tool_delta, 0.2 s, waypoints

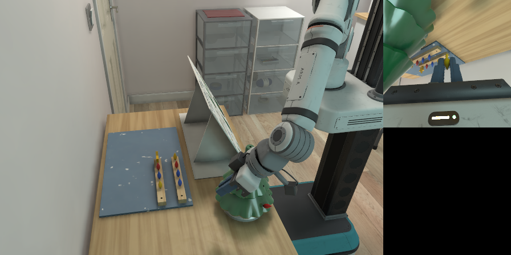R 78 548 547, -55 80 22, -38 -1 -93, 11. Base. Camera 1494, 0 56 83, 100 0 0

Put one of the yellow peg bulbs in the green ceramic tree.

R538493471497488493489 B500500500
